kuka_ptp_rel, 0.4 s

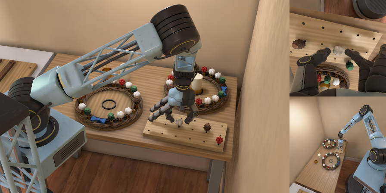R joints 50 59 41 106 -61 40 -90, 657 -211 72, -1 0 -100, -47 88 0, 43, tips 0 -34 176, 30 125 157, 0 32 178, -30 125 157. Torso joints 623. Base. Camera -499 -821 1271, 63 44 -64, 57 -82 1

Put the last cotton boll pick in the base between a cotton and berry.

PTP_REL {A1 0.17, A2 0.85, A3 0.24, A4 -0.20, A5 -1.17, A6 0.13, A7 0.75}
GRIP(43.6)
